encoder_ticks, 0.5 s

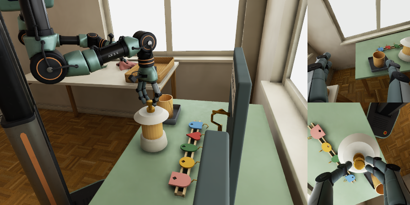R joints -10 -2 109 -1 -99 -108, 362 -230 220, 0 0 -100, -30 95 0, 31, tips 0 -25 146, 12 23 147, -12 23 147. L joints -22 25 104 94 -38 -7, 461 202 324, 69 -65 -32, -73 -62 -29, 126, tips 0 75 145, 12 -74 147, -12 -74 147. Torso joints 945. Base. Camera 56 -900 578, 39 81 -45, 88 -47 -8
1935,2030,3290,2032,921,820,31,0,-25,146,12,23,147,-12,23,147,1802,2336,3236,3116,1621,1967,126,0,75,145,12,-74,147,-12,-74,147,945,0,0,2048

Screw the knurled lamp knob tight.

1935,2027,3289,2029,923,163,19,0,-18,146,12,17,147,-12,18,146,1802,2337,3236,3116,1621,1967,126,0,75,145,12,-74,147,-12,-74,147,945,0,0,2048
